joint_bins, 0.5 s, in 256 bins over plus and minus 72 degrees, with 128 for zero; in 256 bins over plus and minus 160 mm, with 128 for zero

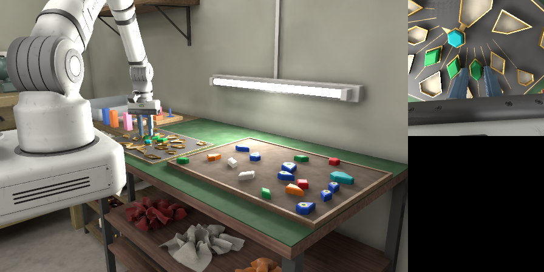R joints -48 49 100 0 31 1, 431 409 34, 0 0 -100, -72 69 0, 26. Torso joints 508. Base. Camera -53 -733 355, 53 81 -27, 83 -55 -3

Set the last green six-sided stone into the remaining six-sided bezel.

136 114 147 128 122 152 74 128 128 128 128
